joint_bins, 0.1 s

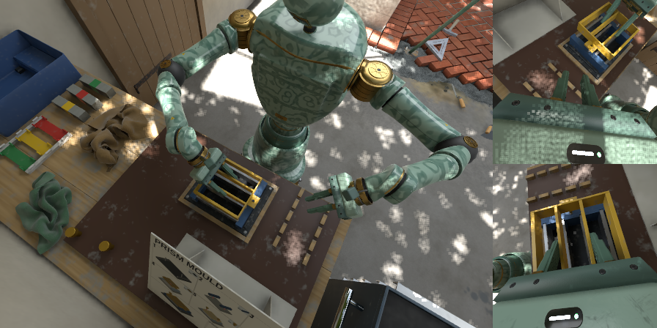R joints 94 26 -78 79 -90 72 -64, 593 -3 120, 2 71 -71, 100 -1 1, 56. L joints 96 72 -71 111 -93 68 -37, 543 250 193, 42 -60 -68, -82 -57 -1, 24. Torso joints 239. Base. Camera 787 158 815, -38 -19 -91, -50 86 3

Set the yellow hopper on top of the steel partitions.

127 127 127 125 129 130 125 105 128 128 128 128 128 128 128 55 128 128 128 128
